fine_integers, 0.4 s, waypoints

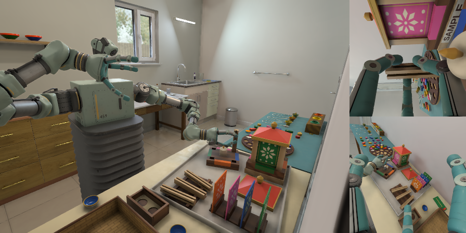R 404 -33 465, 53 80 -28, 77 -60 -23, 142, tips 0 -82 147, 71 41 147, -71 41 147. L 543 481 125, 83 55 1, 26 -38 -89, 32, tips 0 19 147, 17 -9 147, -28 -18 147. Base. Camera 1003 -358 521, -71 63 -30, 66 75 1
40357,-3272,46452,-19356,-7460,-12766,14210,0,-8183,14668,7070,4080,14674,-7069,4080,14674,54334,48088,12525,-16300,4237,-11284,3171,0,1874,14654,1684,-928,14696,-2844,-1789,14678,0,0,0

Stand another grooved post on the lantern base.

40351,-3345,46450,-19425,-7513,-12787,14210,0,-8180,14669,7068,4079,14675,-7068,4079,14675,52361,43089,15681,-17304,5437,-11008,3101,0,1878,14649,1716,-934,14704,-2824,-1795,14671,-1,4,0
